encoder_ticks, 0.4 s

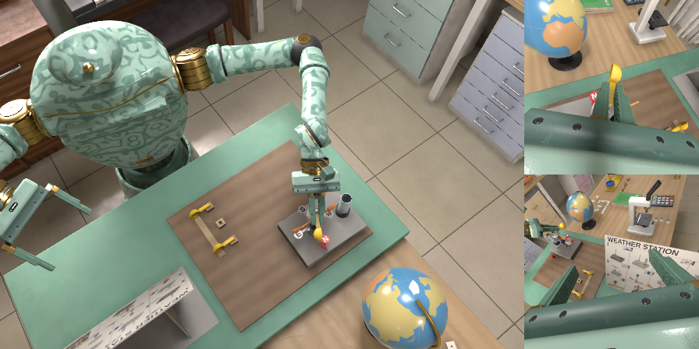R joints 118 38 -51 98 -120 100 -11, 567 -115 437, 57 58 -57, 71 -70 0, 110. L joints 137 77 -115 104 -106 51 0, 631 396 205, 75 -22 -63, -28 -96 0, 9. Torso joints 195. Camera 952 169 1201, -44 13 -89, 35 94 -4
3396,2485,1472,3161,682,3183,1918,110,3602,2921,742,3227,844,2628,2047,9,195

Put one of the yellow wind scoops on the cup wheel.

3396,2485,1473,3161,682,3183,1918,110,3603,2921,742,3226,846,2629,2045,22,195
